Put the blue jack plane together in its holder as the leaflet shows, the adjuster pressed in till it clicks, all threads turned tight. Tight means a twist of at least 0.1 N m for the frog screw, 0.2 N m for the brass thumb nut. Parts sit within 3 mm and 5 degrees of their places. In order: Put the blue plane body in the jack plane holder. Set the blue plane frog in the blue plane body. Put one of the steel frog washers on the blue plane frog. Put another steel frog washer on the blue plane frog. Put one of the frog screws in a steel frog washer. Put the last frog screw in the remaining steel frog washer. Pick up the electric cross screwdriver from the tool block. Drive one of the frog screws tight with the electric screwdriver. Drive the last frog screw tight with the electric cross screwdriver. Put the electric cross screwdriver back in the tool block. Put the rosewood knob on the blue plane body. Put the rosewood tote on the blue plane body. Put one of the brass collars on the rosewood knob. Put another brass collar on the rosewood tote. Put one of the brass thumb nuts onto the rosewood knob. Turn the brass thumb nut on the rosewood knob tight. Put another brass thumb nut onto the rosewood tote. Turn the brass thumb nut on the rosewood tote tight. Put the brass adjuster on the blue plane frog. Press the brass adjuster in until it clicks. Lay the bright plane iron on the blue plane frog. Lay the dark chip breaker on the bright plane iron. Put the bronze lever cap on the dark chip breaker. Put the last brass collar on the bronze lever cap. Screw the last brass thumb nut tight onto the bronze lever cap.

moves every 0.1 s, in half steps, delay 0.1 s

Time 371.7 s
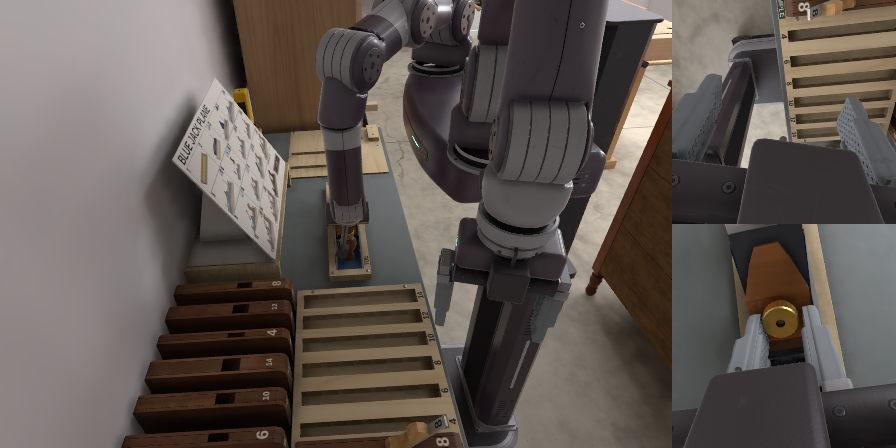C538 R498664465496571571600501504029e501553428 L539601329500600500403500524094e547486366

R492496505
R494522477
R500534464
R505524475
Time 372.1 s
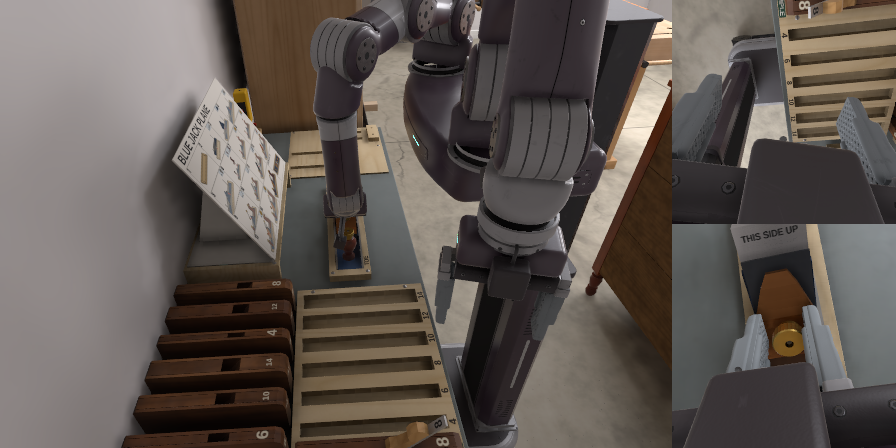C538 R497664465497570571600500504030e500554428 L539601329500600500403500524094e547486366

R510502499
R507476527
R502464540
R495476529
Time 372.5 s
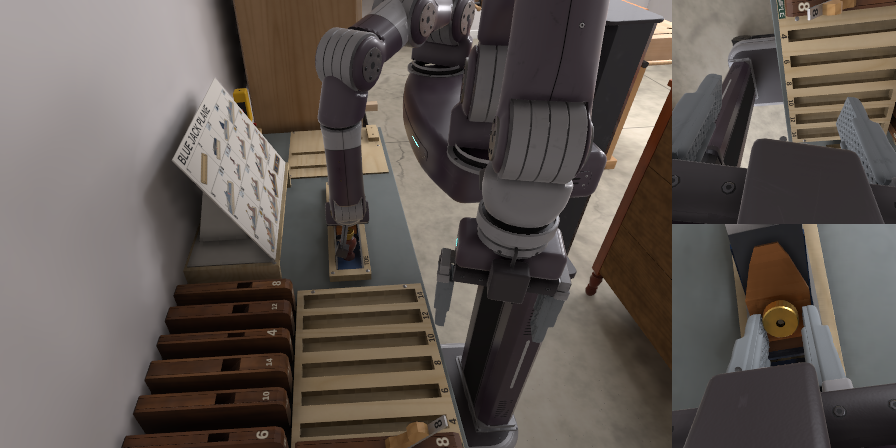C538 R498664465496571571600501504030e501553428 L539602329500600500403500524094e547486366

R491490511
hold
hold
hold
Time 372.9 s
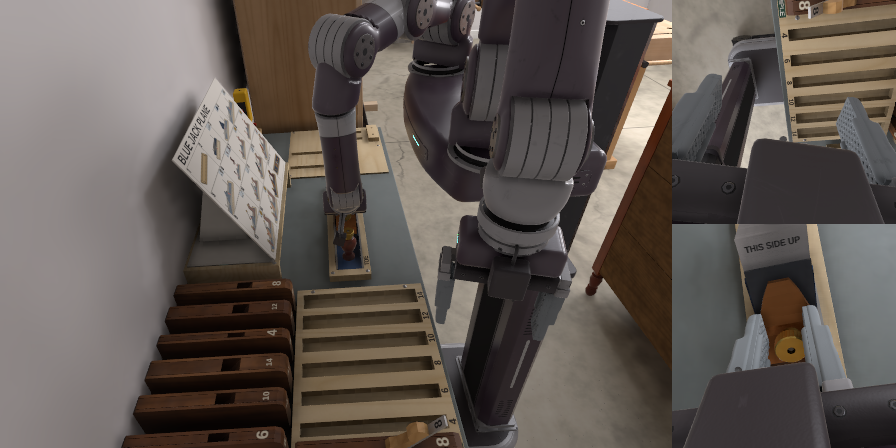C538 R497662467497571571600500504029e499552429 L539601329500600500403500524094e547486366

R498500500
R497506494
R500526476
R500536464
